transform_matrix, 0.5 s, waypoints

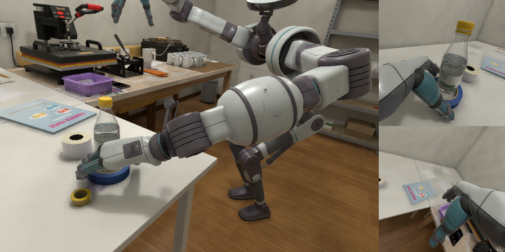R 811 66 380, 0 0 -100, 100 0 0, 119, tips 21 -14 152, 30 130 154, 6 130 155. L 864 626 38, 27 -60 -75, -94 -34 -7, 119, tips 21 12 152, 30 -127 154, 6 -129 155. Camera 807 1179 410, -23 -88 -41, -97 20 10
right matrix: 0.000 1.000 0.000 0.811 1.000 0.000 0.000 0.066 0.000 0.000 -1.000 0.380; gripper: 0.119; thumb: 0.021 -0.014 0.152; index: 0.030 0.130 0.154; middle: 0.006 0.130 0.155
left matrix: 0.208 -0.939 0.274 0.864 -0.725 -0.336 -0.602 0.626 0.657 -0.073 -0.751 0.038; gripper: 0.119; thumb: 0.021 0.012 0.152; index: 0.030 -0.127 0.154; middle: 0.006 -0.129 0.155

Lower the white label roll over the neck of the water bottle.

right matrix: 0.000 1.000 0.001 0.810 1.000 0.000 0.000 0.066 0.000 0.001 -1.000 0.380
left matrix: 0.214 -0.948 0.234 0.853 -0.782 -0.310 -0.541 0.656 0.586 -0.067 -0.808 0.134; gripper: 0.103; thumb: 0.021 0.003 0.153; index: 0.030 -0.119 0.155; middle: 0.006 -0.122 0.155
